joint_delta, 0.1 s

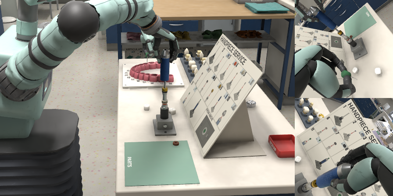R joints 138 66 -101 110 -100 68 -145, 495 -82 243, 0 0 -100, 93 37 0, 22, tips 13 21 104, 20 56 105, 5 56 105. L joints 84 71 -46 113 131 -84 18, 455 129 185, 0 0 -100, -34 94 0, 4, tips 15 -27 90, 16 -48 92, 5 -38 54. Torso joints 210. Base. Camera 367 -1280 642, 6 91 -40, 100 -6 0

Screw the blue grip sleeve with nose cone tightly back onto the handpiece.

R497499499504495496507486t501513497i499494499m500493498 L500500500500500500500496t500497499i500504498m500500500 B500500500
